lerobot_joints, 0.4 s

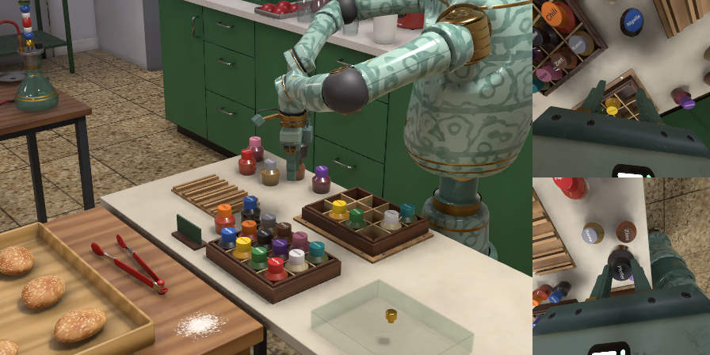R joints 83 18 -104 92 105 -88 -36, 432 -53 147, 0 0 -100, -67 -75 1, 33. L joints 79 45 -98 108 101 -91 92, 412 201 152, -1 0 -100, 0 -100 0, 54. Torso joints 424. Base. Camera 169 1928 916, 16 -90 -41, -98 -17 0
{"right_j1.pos": 83.4, "right_j2.pos": 18.2, "right_j3.pos": -104.1, "right_j4.pos": 92.2, "right_j5.pos": 105.1, "right_j6.pos": -87.6, "right_j7.pos": -35.9, "right_grip.pos": 30, "left_j1.pos": 78.7, "left_j2.pos": 45.2, "left_j3.pos": -98.1, "left_j4.pos": 108.2, "left_j5.pos": 101.2, "left_j6.pos": -90.6, "left_j7.pos": 92.4, "left_grip.pos": 49, "t1.pos": 423.9, "forward.pos": 0.0, "left.pos": 0.0, "turn_left.pos": 0.0}

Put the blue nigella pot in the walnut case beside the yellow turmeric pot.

{"right_j1.pos": 83.5, "right_j2.pos": 6.8, "right_j3.pos": -106.1, "right_j4.pos": 95.9, "right_j5.pos": 104.1, "right_j6.pos": -88.2, "right_j7.pos": -20.3, "right_grip.pos": 0, "left_j1.pos": 76.2, "left_j2.pos": 33.8, "left_j3.pos": -94.3, "left_j4.pos": 80.9, "left_j5.pos": 103.6, "left_j6.pos": -88.2, "left_j7.pos": 75.2, "left_grip.pos": 49, "t1.pos": 423.9, "forward.pos": -0.2, "left.pos": 0.1, "turn_left.pos": 0.0}
